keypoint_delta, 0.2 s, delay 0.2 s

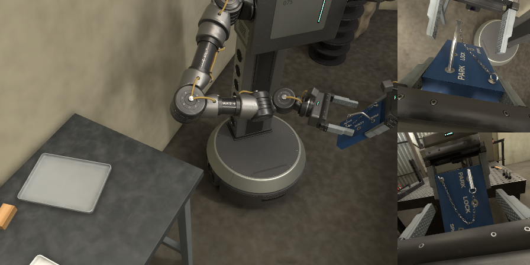R 461 857 764, 94 0 -34, -34 1 -94, 110. L 516 851 748, -42 89 16, 35 -1 94, 100. Camera 1047, 0 77 64, 100 0 0

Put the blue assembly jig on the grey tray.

R529526495500498499499498499 L501497501496499490503499509
